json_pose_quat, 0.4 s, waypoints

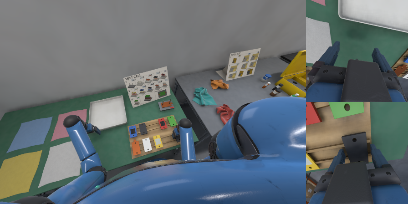R 288 -292 831, 0 -1 -100, -3 -100 1, 73. L 465 336 907, 0 0 -100, -1 -100 0, 94. Base. Head -17 54. Camera 100 -22 1657, 55 -17 -81, -30 -95 0
{"right": {"position": [0.288, -0.292, 0.831], "rotation": [0.003, 1.000, -0.013, 0.000], "gripper": 0.073}, "left": {"position": [0.465, 0.336, 0.907], "rotation": [0.000, -1.000, 0.005, -0.001], "gripper": 0.094}, "base": [0.000, 0.000, 0.000], "head": [-0.302, 0.951]}

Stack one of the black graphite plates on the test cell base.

{"right": {"gripper": 0.067}, "left": {"position": [0.464, 0.336, 0.907]}, "head": [-0.303, 0.951]}
